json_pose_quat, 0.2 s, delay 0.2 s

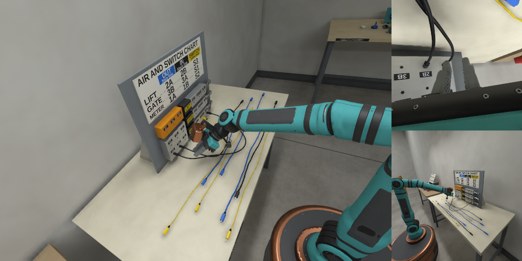R 694 -128 100, 67 35 -65, -47 88 0, 22. Camera 409 413 756, 34 -68 -65, -93 -34 -13
{"arm": {"position": [0.694, -0.128, 0.100], "rotation": [0.403, -0.220, 0.883, 0.099], "gripper": 0.022}}

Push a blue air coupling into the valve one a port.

{"arm": {"position": [0.662, -0.106, 0.086], "rotation": [0.369, -0.421, 0.806, 0.193]}}
